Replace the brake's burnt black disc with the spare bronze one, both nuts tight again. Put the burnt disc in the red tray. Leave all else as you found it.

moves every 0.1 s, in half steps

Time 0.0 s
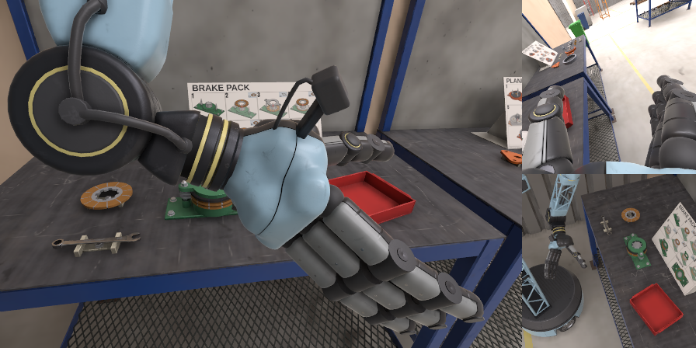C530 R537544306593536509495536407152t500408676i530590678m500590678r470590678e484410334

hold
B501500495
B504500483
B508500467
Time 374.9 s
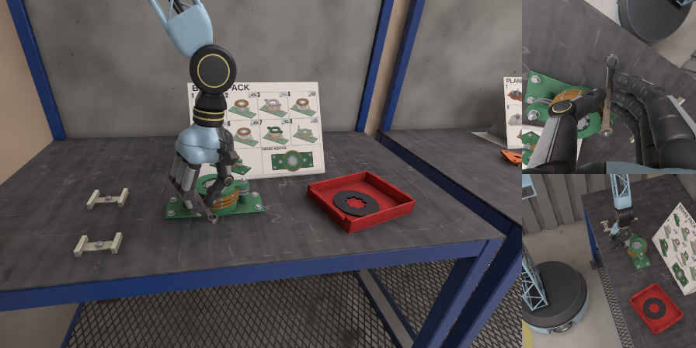C530 R472592379489599493420487442007t500484676i530515678m500514677r470513677e424424366

R491500508
R492500507
R496500505
hold
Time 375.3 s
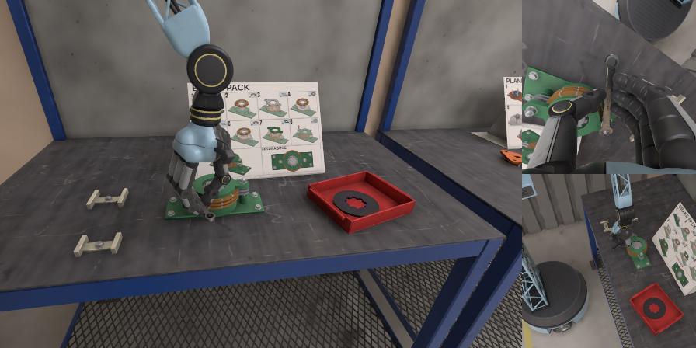C530 R471592380489599493420487442007t500484676i530515678m500514677r470513677e423424366

hold
hold
R495500498500504500500
R491498496500510500500
R490498494500514500500i500489495r500486494
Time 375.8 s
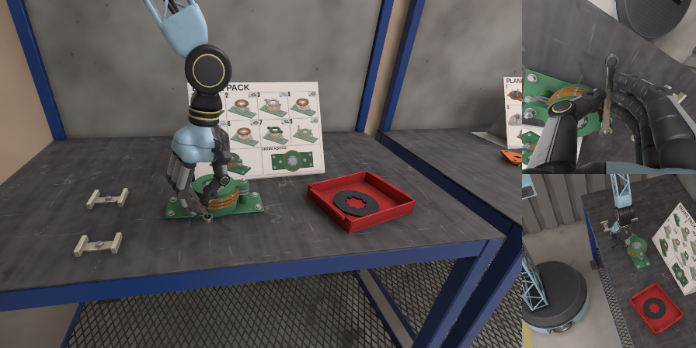C530 R470592379489599493417487446007t500484676i530515678m500514677r470513677e422424366

R490498494500514500500
R487500493498514501500
R487500493498514501500
R487500493500514500500
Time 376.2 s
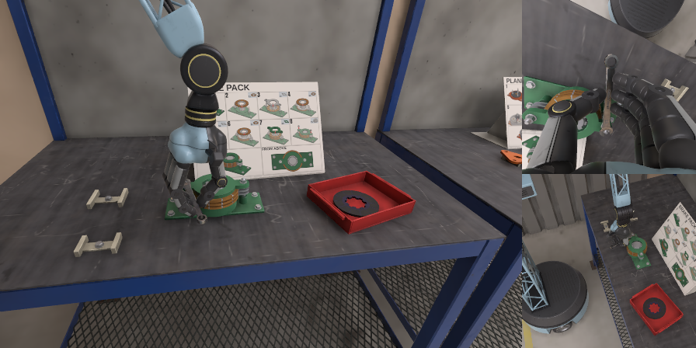C530 R468592378488599494412486454007t500483676i530514678m500514677r470513677e421423366

R487500493500514500500
R485500494500516500500
R485500494500514500500
R485500494500514500500
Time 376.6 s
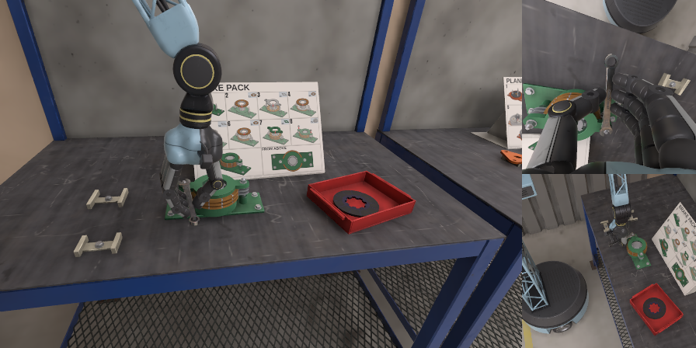C530 R466592377488599495408487463007t500483676i530514678m500514677r470513677e420422365

R485500494500514500500
R485500494500514500500
R485500494500514500500
R485500494499514503500
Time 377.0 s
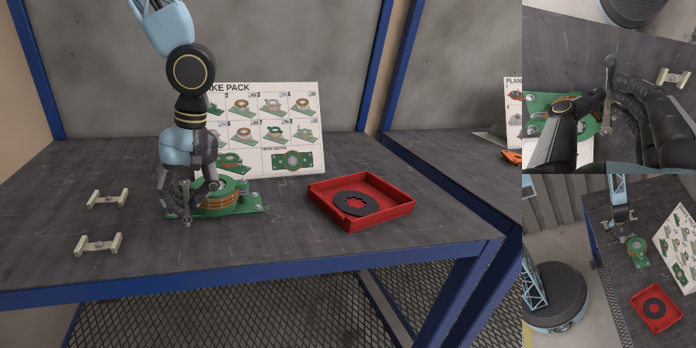C530 R464592377488599497405487472007t500483676i530514678m500514677r470513677e419421365

R484500495499514503500
R485500497500516500500
R485500497500514500500
R485500497500514500500
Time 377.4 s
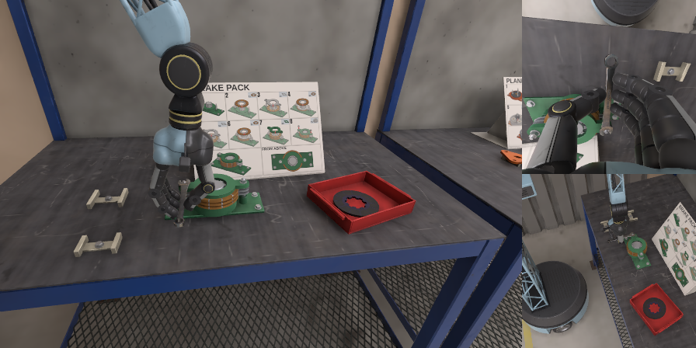C530 R461592376487599498403487482007t500483676i530514678m500514677r470513677e419420365

R485500497500514500500
R485500497500514500500
R483500498500514500500
R483500498498514501500
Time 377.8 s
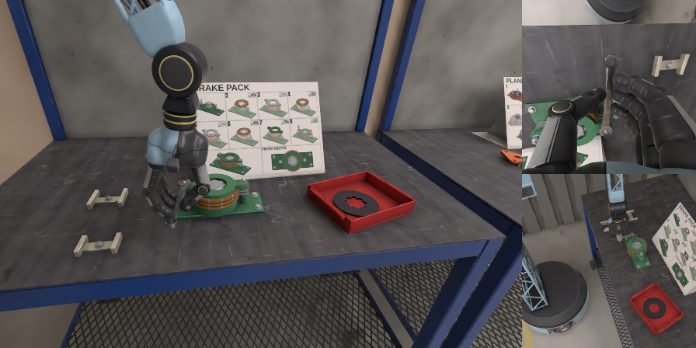C530 R459592376487599499401487492007t500483676i530514678m500514677r470513677e418420364

R485500497499514503500
R486500499501514502500
R486500499500514500500
R484500500500514500500
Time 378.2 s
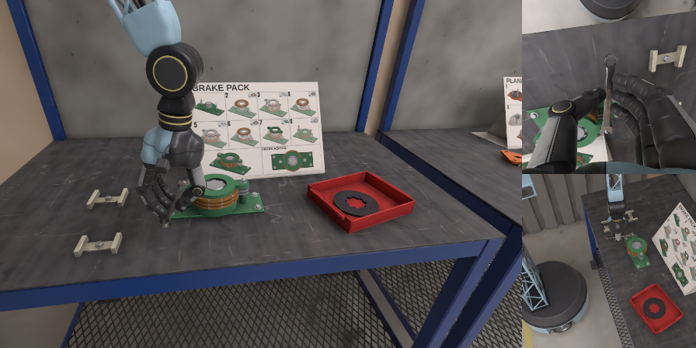C530 R457592376487599500401487501007t500483676i530514678m500514677r470513677e417419364

R484500500500514500500
R488500500
hold
hold
R493500499500504500500
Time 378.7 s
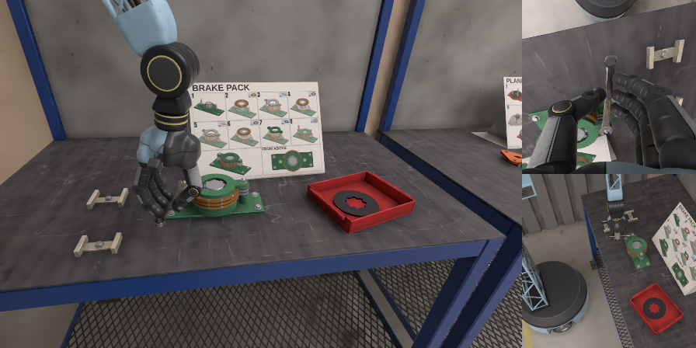C530 R455592376487599501401487507007t500483676i530514678m500514677r470513677e416419364

R488500500500510500500
R484500500499512503500i500491497m500488496r500486495
R484500500499514503500
R487500501500514500500
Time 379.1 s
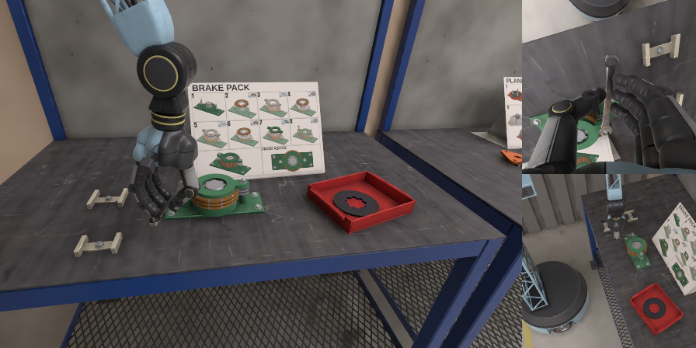C530 R454592376486599502402486514007t500483676i530515678m500514678r470513678e416418364

R485500502500514500500
R484500500500514500500
R485502502500514500500
R483502503500514500500
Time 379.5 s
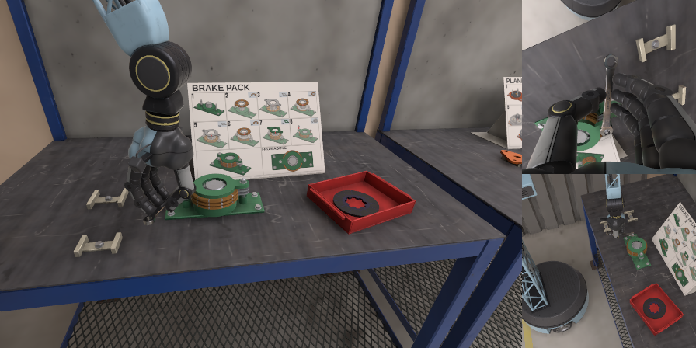C530 R452592376487599503404487523007t500483676i530514678m500514678r470513678e415417363

R483500503500514500500
R483500503500514500500
R483500503500514500500
R483500503499516503500
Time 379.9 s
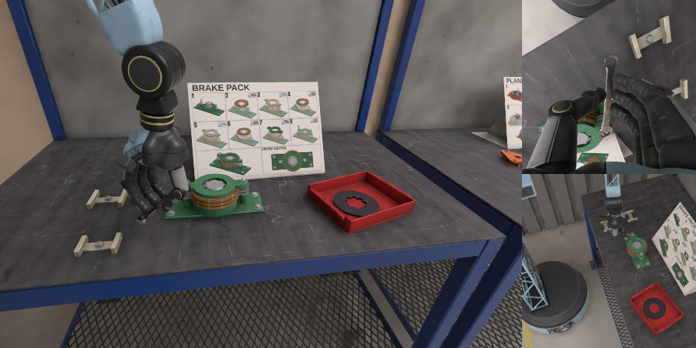C530 R449592377488599505406487533007t500483676i530514678m500514678r470513678e413417363

R484500504499516503500
R484500504500514500500
R484500504500514500500
R482500505500514500500
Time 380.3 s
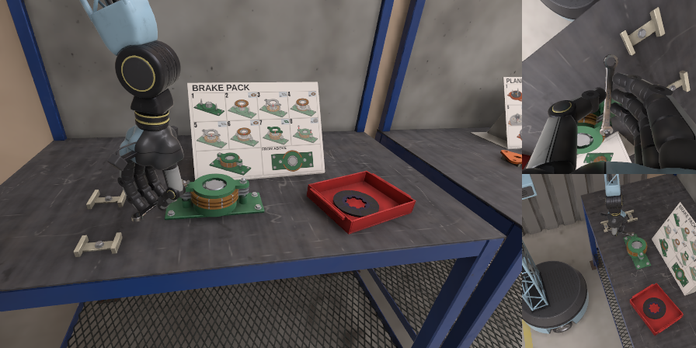C530 R447592378488599506410487542007t500483676i530514678m500513678r470513678e413416362

R484500504500514500500
R484500504500514500500
R485500506500514500500
R483500507501516502500
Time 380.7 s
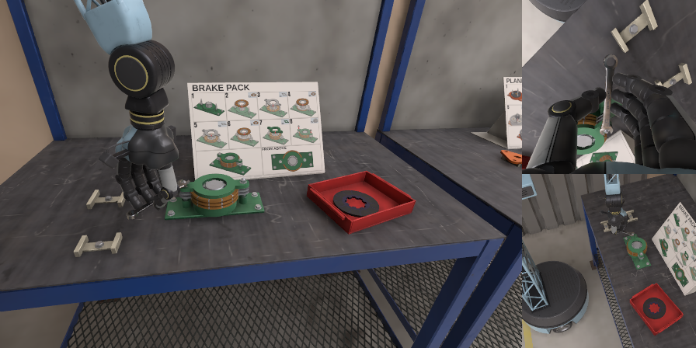C530 R445592379489599507415487551007t500483676i530514678m500513678r470513678e412415362

R483500507501516502500
R485500506498514501500
R485500506498514501500
R486500508500514500500
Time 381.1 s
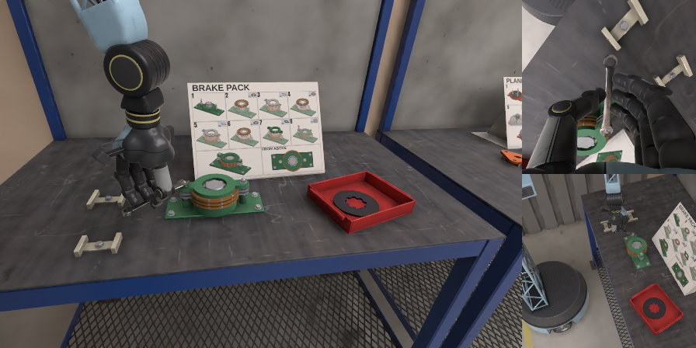C530 R443592380490599508421487559007t500483676i530514678m500513678r470513678e412415362

R486502508500514500500
R484502509500514500500
R484500509501516502500
R486500508501512502500
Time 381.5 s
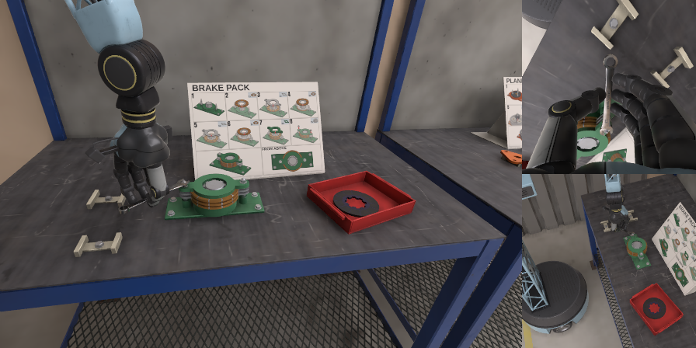C530 R441592382491599509427487567007t500483676i530514678m500513678r470513678e411414362

hold
hold
hold
R494500501500502500500
R493500504500504500500
